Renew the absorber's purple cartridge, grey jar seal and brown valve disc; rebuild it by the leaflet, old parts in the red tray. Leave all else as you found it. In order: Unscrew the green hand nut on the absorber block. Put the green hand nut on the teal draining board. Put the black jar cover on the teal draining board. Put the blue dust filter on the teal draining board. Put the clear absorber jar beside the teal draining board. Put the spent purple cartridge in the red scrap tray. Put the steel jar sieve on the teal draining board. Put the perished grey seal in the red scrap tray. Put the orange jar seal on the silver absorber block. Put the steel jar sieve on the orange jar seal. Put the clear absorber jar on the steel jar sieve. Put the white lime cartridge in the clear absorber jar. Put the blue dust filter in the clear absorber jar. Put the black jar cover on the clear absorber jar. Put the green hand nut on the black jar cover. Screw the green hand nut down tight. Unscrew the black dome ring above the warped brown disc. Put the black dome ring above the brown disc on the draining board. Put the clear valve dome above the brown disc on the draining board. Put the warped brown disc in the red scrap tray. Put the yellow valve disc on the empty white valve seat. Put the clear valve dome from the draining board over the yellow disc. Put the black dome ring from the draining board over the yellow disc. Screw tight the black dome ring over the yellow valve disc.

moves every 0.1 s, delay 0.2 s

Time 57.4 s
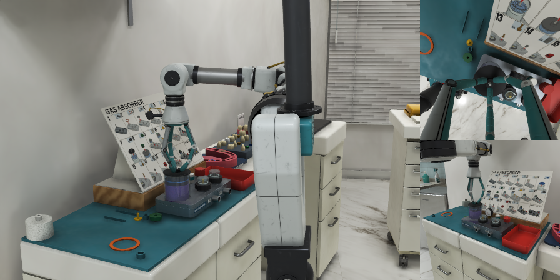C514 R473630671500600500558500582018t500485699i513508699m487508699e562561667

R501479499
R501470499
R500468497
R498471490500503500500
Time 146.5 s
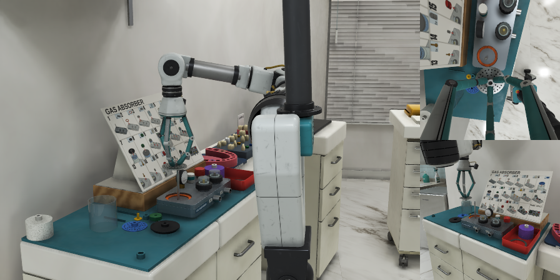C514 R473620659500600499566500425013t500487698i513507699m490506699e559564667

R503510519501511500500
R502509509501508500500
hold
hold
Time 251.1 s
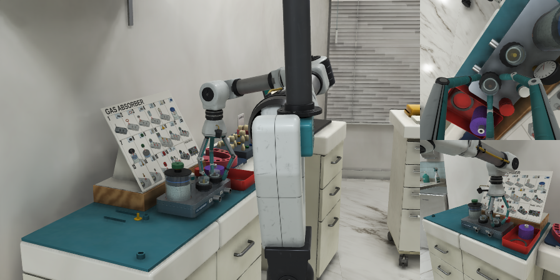C514 R503648706500600500406500534050t500470699i527517699m473516699e579555661

Ri456472479
Rm545473479
R500498499500499500500
R500498499500493500500e498507502
R500498499500485500500
R500498499501479500500
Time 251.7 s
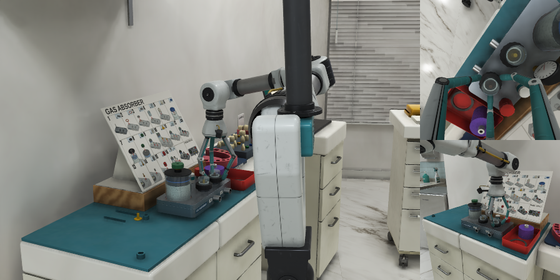C514 R503648706500600500406500533048t500471698i526517699m473516699e579555661

R501498499501476500500i459469480m548477479
R501498499500475500500
R501498500500475500500i462467480m549480479
R500498499500475500500
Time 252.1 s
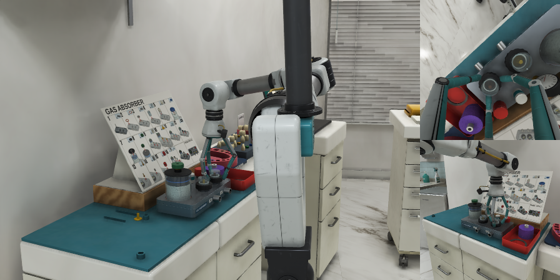C514 R503648706500600500400500509048t500471698i524519698m471513699e579556661

R500498499500476500500i460468480m549478478
R500498498500483500500
Ri457472480m545475479
hold
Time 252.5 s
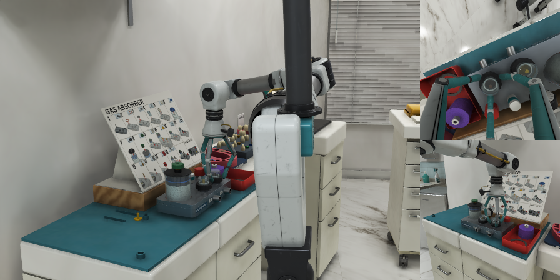C514 R503648707500600500402500479048t500470698i528516699m475517699e579556661

hold
R501498498500478500500
R501498498500456500500t500529491i463477485m537479485e499505501
R501498498500441500500t500524494i469480489m532482489
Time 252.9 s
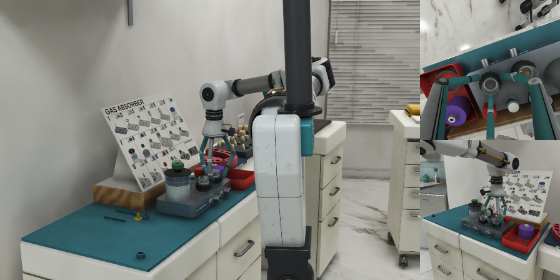C514 R503648707500600500404500473048t500470698i527516699m475516699e579556661

R501497497500438500500t500520495i473482491m528484491
R501498498500437500500t500518496i476484492m525487492
R501498498500437500500t500516496i479485493m523488493e499505501
R501498498500437501500t500516497i480486494m522489494
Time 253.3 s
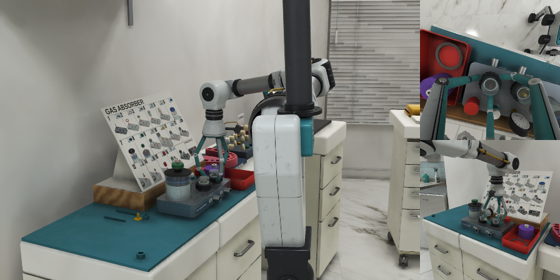C514 R503648706500600500444500417049t500470698i527516699m473516699e579557661

R501498498500437501500t500515497i481487494m521490494
R501498498500437500500t500514497i482488495m519491495
R501498498500436500500e497505502
R501498498500436500500t500514497i483489495m518491495
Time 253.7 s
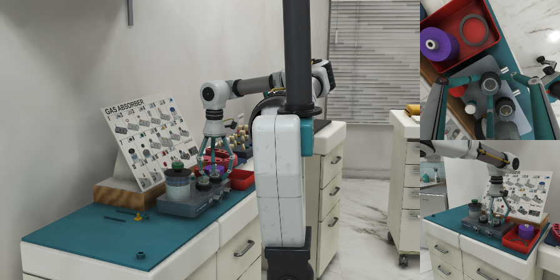C514 R503648706499600500519500402050t500469699i527516699m473516699e580557661

R501498498500437500500
R501498498500437500500
R501498499500437500500t500513497m517492495e499506501
R501498499500437501500
